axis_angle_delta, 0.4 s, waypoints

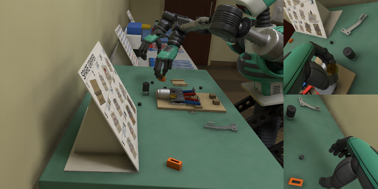R 555 -151 127, -1 -1 -100, 86 51 -1, 67, tips 15 6 125, 21 88 126, 4 88 126, -12 88 122, -28 90 109. L 515 71 96, 2 0 -100, -57 -82 -1, 22, tips 15 -29 124, 23 -65 125, 6 -66 125, -10 -42 56, -22 -42 51. Base. Camera 618 1288 446, -2 -94 -35, -100 0 5

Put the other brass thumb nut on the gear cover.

right position: 0.0 0.0 0.1; rotation: 0.08 -0.99 -0.14 0.1; gripper: 6.6; thumb: 0.0 0.1 0.0; index: 0.0 -0.1 0.0; middle: 0.0 0.0 0.0; ring: 0.0 0.0 0.0
left position: -4.7 1.3 -2.5; rotation: 0.04 0.07 1.00 14.1; gripper: 0.7; thumb: 0.3 -1.9 -0.6; index: -0.2 1.1 -0.3; middle: 0.0 1.0 -0.4; ring: 0.0 0.0 0.0; little: 0.0 0.0 0.0
base: 0.0 0.0 0.0
